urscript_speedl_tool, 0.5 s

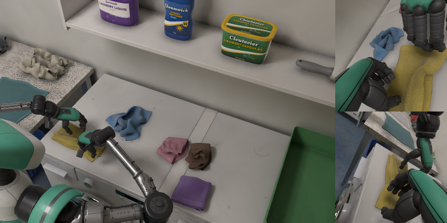R -324 1154 864, -5 100 5, -75 -7 66, 37, tips 15 20 124, 21 73 126, 4 73 125, -13 73 122, -28 76 110. L -402 1170 996, 5 100 1, -93 5 -37, 37, tips 15 -21 125, 22 -74 126, 4 -71 126, -13 -71 122, -28 -77 109. Base. Camera 2066, 0 72 69, 100 0 0

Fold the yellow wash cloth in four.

speedl(in_tool([-0.010, 0.003, 0.019, -0.02, 0.00, -0.13]), a=5) # right
rq_move(157) # right
set_thumb([0.000, 0.000, 0.000]) # right
set_index([0.000, 0.000, 0.000]) # right
set_middle([0.000, 0.000, 0.000]) # right
set_ring([0.000, 0.000, 0.000]) # right
set_little([0.000, 0.000, 0.000]) # right
speedl(in_tool([-0.030, 0.074, -0.038, -0.01, -0.03, -0.48]), a=5) # left
rq_move(138) # left
set_thumb([0.000, 0.000, 0.000]) # left
set_index([-0.001, -0.002, -0.001]) # left
set_middle([0.000, -0.005, 0.000]) # left
set_ring([-0.001, -0.004, -0.001]) # left
set_little([0.001, -0.003, 0.001]) # left
set_base([0.000, 0.000, 0.000])
